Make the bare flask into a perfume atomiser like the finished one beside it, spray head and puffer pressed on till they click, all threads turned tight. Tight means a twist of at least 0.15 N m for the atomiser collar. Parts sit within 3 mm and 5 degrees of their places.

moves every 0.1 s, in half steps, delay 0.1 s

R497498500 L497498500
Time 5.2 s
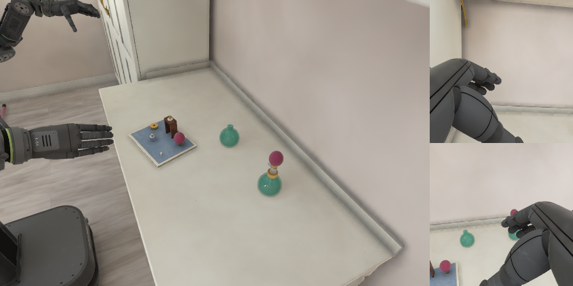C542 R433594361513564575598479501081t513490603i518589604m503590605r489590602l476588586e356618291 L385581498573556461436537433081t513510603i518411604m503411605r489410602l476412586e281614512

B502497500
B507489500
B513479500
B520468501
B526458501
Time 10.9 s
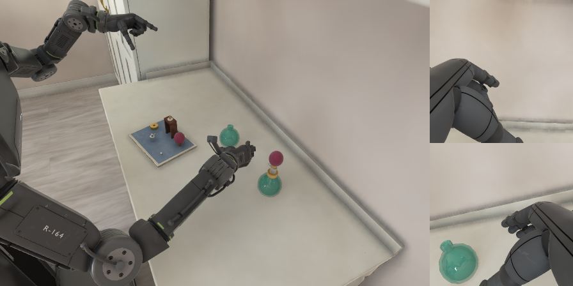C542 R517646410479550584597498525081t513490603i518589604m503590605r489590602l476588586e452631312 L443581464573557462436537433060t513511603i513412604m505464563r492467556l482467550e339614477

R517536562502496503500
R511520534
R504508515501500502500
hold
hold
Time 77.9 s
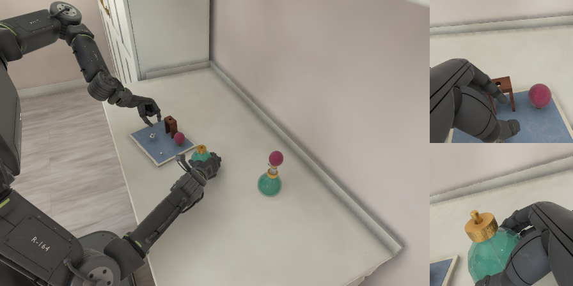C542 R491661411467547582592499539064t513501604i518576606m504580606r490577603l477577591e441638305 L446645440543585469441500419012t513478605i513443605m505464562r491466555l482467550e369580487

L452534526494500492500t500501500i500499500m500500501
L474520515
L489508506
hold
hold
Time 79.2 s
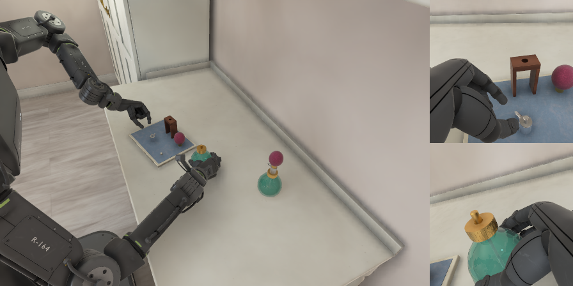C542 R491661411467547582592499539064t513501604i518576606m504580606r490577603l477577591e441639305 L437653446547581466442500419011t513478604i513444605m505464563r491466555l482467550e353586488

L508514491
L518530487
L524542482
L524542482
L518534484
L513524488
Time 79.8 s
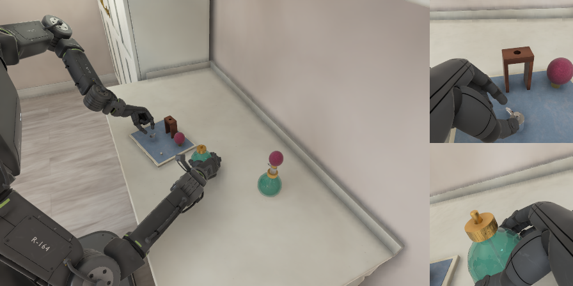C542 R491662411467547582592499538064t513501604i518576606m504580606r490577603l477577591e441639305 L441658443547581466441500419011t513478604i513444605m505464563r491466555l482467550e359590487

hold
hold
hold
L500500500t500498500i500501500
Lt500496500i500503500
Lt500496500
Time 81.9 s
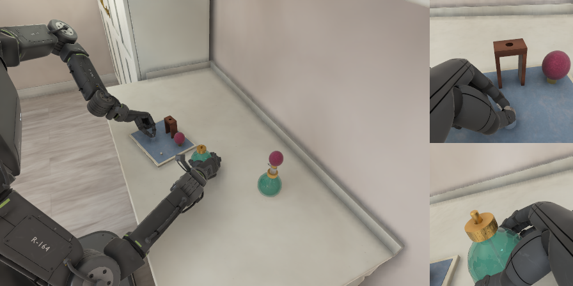C542 R491662411467547582592499539064t513501604i518576606m504580606r490577603l477577591e441639305 L443662442547581466442500419000t513468604i513451605m505463559r492466553l483467547e362592486

Lm500500497r500500498l500500498
L499490498
L499476498e502482503
Rt503544490i497475497 L510458493t500493498m500500498r500499498l500499498
L528442481500504500500
L553430467500508500500
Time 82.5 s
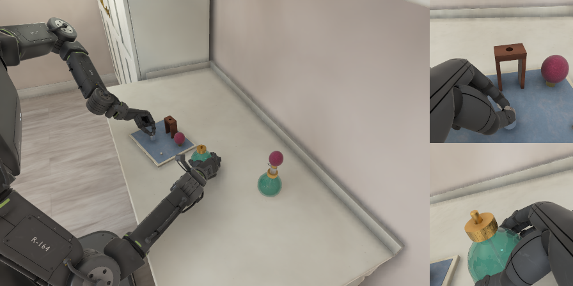C542 R491661411467547582592499539064t513501604i518576606m504580606r490577603l477577591e441639305 L443659442547581466442500419000t513468604i513451605m505463555r492466550l482467544e362590487

L573424455500512500500m500499498r500499498l500499499
L589424445500514500500e587462482
L597426439500516500500e598456474
L600432437499516498500e597460467
L603440434500516500500e599466458
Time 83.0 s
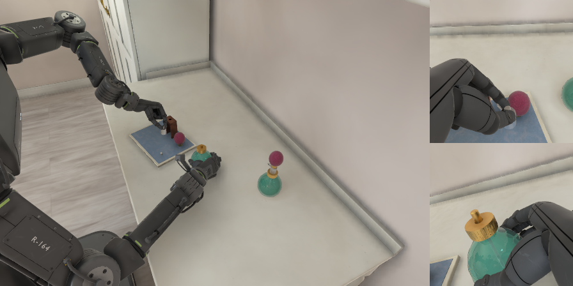C542 R491661411467547582592498539064t514501604i517577606m503580606r490577603l477577591e441638305 L456645434545581463436500423000t513468604i513451605m505462552r492465547l482465543e376583484

L608452434499516498500e597472452
L611464431500516500500e599476442
L606474435500516497500e591486439
L597482439502514499500e580490440
L573496455500512497500e560504450
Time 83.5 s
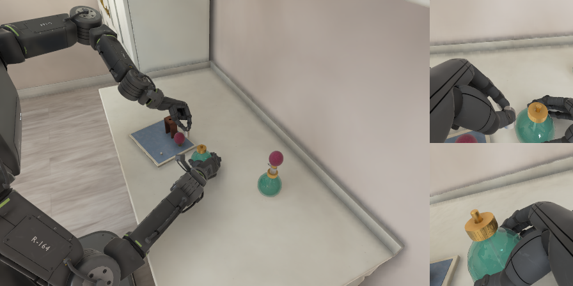C542 R491661411467547582592498539064t514501604i517577606m503580606r490577603l477577591e441638305 L480635419539581457427499432000t513468604i513451605m505462552r492465547l482465543e396577474

Rt501544490i498475498e500504503 L544516472e537514467
L519528488
hold
hold
L497502500500500500500
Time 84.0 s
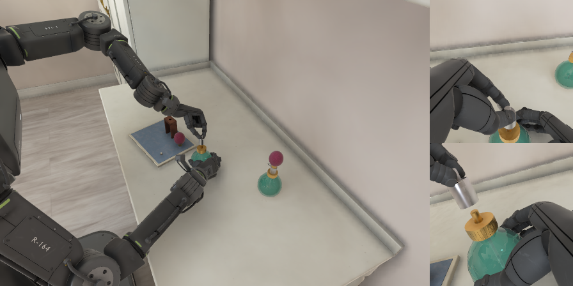C542 R491661411467547582592498539064t514501604i517577606m503580606r490577603l477577591e441639305 L490637413538581455423500436000t513468604i513451605m505462552r492465547l482465543e404579468

hold
hold
Rt500544490m501487499 L497504500503500498500
L496508498508500497500
L496512498508500497500
L499514498506500498500
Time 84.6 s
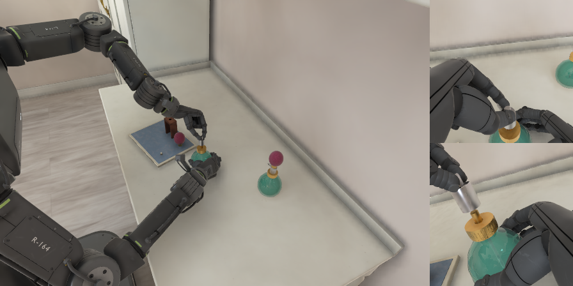C542 R491661411467547582592498539065t513501604i517577606m504580606r490577603l477577591e441639305 L490638413538581456423502436000t513468604i513451605m505462552r492465547l482465543e404580467

hold
hold
hold
L497510500
L497518500
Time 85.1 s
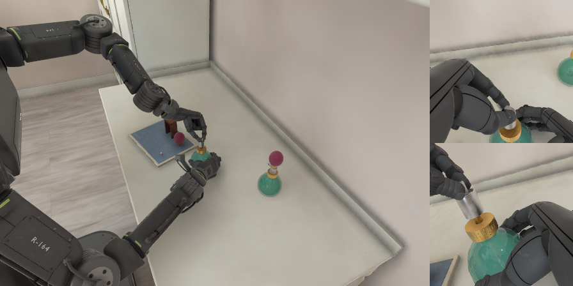C542 R491661411467547582592498539064t513501604i517577606m504580606r490577603l477577591e441639305 L490639413539582459423504436000t514468604i513451605m505462552r492465547l482465543e405581467

L497524500
L498528501t497493498i501509497r500499500
L498530501
L498534501t498492497
hold
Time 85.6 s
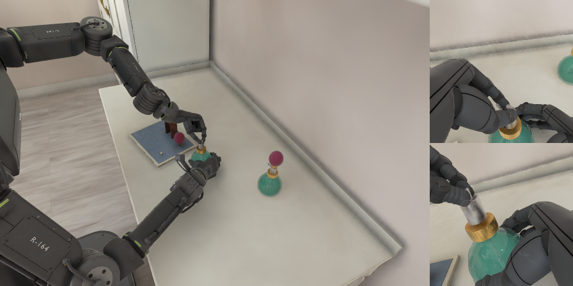C542 R491661411467547582592498539064t513502604i517577606m504580606r490577603l477577591e441639305 L490642413540582459423504436000t516468604i513451605m505462552r492464547l482465543e404583467

hold
L500516500
L499508498e505494496
L499506498
hold
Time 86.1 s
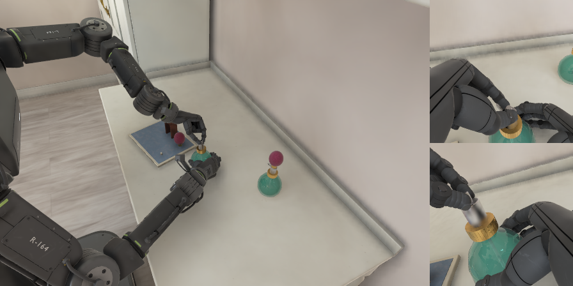C542 R491661411467547582592498539065t513502604i517577606m504581606r490577602l477577591e441639305 L490642413540582459423505436000t516469604i513452605m505462552r492464547l482465543e404583467

L499506498
hold
hold
Le496522501
Le484556505
Le474590502
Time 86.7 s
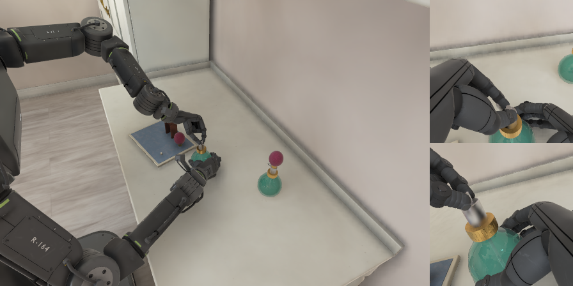C542 R491661411467547582592499539065t512502604i517577606m504580606r490577602l477577591e441639305 L490642413540582459424505436000t515468604i513452605m505462552r492464547l482465543e405583467

L499506498e466608498
Le464612489
Le464612479
L500506500e466612468
Lt499495498i501506498e468602461
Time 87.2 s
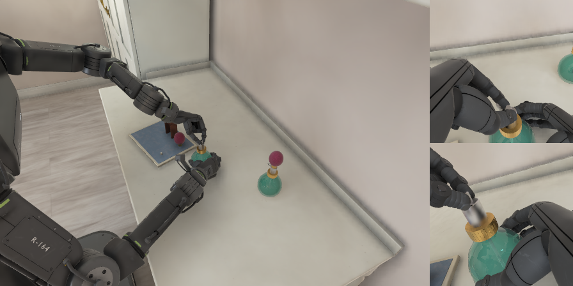C542 R491661411467547582592499539065t512502604i517577606m504580606r490577602l477577591e441639305 L490642413539582459423504436000t515468604i513451605m505462552r492464547l482465543e398602466

L498504501t500498500i500502500
L498500501t500501500i500499500
Lt500501500i500498500
L498496501t500502500i500497500
L493480508t500503500i500497500
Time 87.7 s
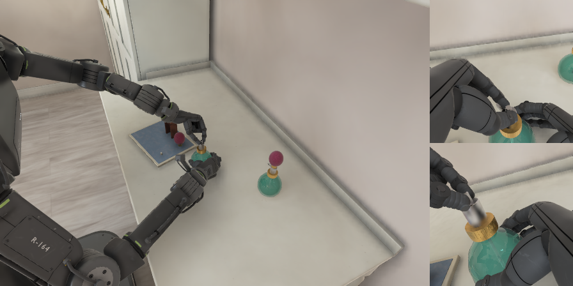C542 R491661411467547582592499539065t513502604i517577606m504580606r490577602l477577591e441639305 L490642413539582459423504436001t515470604i513450605m505462552r492464547l482465543e394615462

L486466515500502500500t499508500i499493500m500500502r500500501l500500501
L478466527503512500500t498513500i499488500m500500504r500502503l500501503
L471476537507522502500t498517500i499483500m500501507r500503504l500502505
L469494546509532506500t499518500i500483500m500500505r500502506
L469504548512538506500t499513500m500500505l500500503
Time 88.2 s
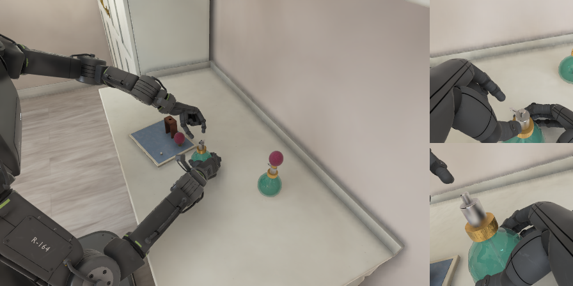C542 R491661411466547582592499539065t512502604i517577606m504580606r490577602l477577591e441639305 L486637417535583458419505442023t513485604i512435605m505463557r492466551l482467546e392612466

L469512548512542506500m500500504l500500502
L467514550512542506500m500501503r500500502
L467514550513542508500l501500501
L467514550513542508500l501500501
L469514548513542508500
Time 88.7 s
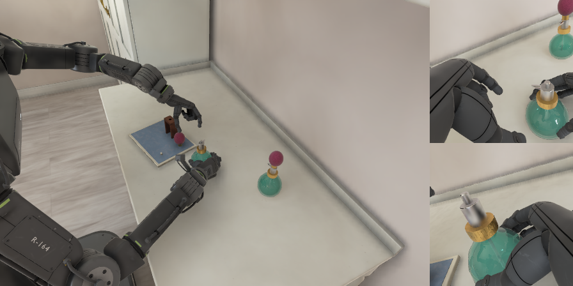C542 R491661411467547582592499539065t512502604i517577606m504580606r490577602l477577591e441639305 L479640428519589458405505468037t513495604i513427605m505463562r492467555l482467549e383605475

L469514548512542506500l500500501
Rt502544490m499486499 L469514548512542506500
L471514547512542506500
L473512543512538506500
L477512535509532506500
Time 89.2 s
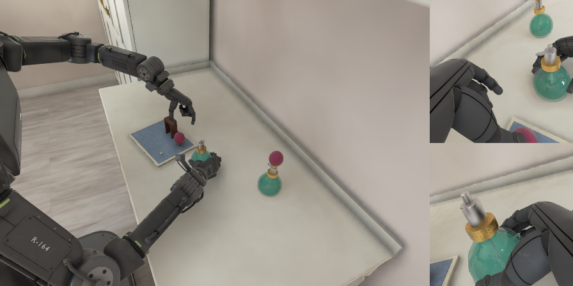C542 R491661411467547582592498539065t513502604i517577606m503581606r490577602l477577591e441639305 L473643438502593463400502498037t513495604i513427605m505464562r492467555l482467550e378599480

L484506522507522502500
hold
hold
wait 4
L497500500
hold
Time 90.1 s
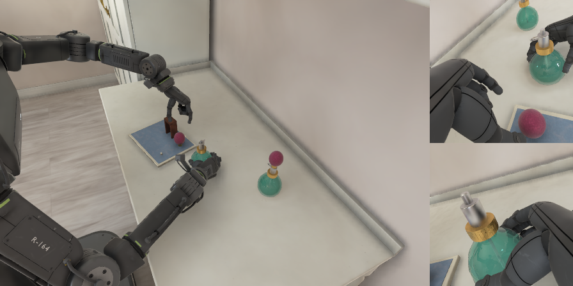C542 R491661411467547582592498539065t513502604i517577606m503580606r490577602l477577591e441639305 L470644442497594466401500510037t513495604i513427605m505464562r492467555l482467550e377597481

hold
L497500500
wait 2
L499502498
L500516493
L498534487
L496548481
L496552481e508516491
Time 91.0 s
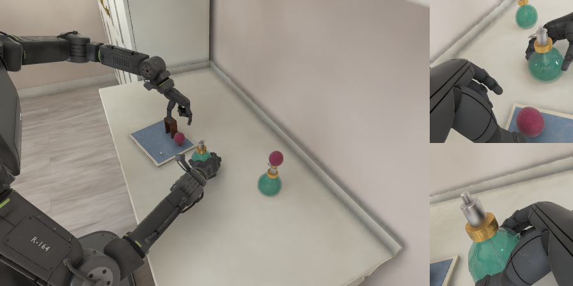C542 R491661411467547582592498539065t513502604i517577606m503580606r490577602l477577591e441639305 L470647441497594466401500510037t513495604i513427605m505464562r492467555l482467550e377598480

L497548482e508516491
L498542484
L498532487
L497524490
L498514494
